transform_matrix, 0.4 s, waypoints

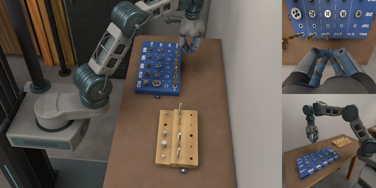R 569 332 130, 0 0 -100, 70 71 0, 0, tips 0 -8 158, 8 0 158, 0 8 159, -9 0 158. Base. Camera 510 -789 980, -9 70 -71, 99 12 -2
matrix: -0.711 0.703 -0.002 0.569 0.703 0.711 0.000 0.332 0.002 -0.001 -1.000 0.130; gripper: 0.000; thumb: 0.000 -0.008 0.158; index: 0.008 0.000 0.158; middle: 0.000 0.008 0.159; ring: -0.009 0.000 0.158
base: 0.000 0.000 0.000

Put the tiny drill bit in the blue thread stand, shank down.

matrix: -0.712 0.703 0.000 0.533 0.703 0.712 0.003 0.423 0.003 0.002 -1.000 0.117; thumb: 0.000 0.001 0.153; index: -0.004 0.000 0.151; middle: 0.000 -0.009 0.149; ring: 0.004 0.000 0.151
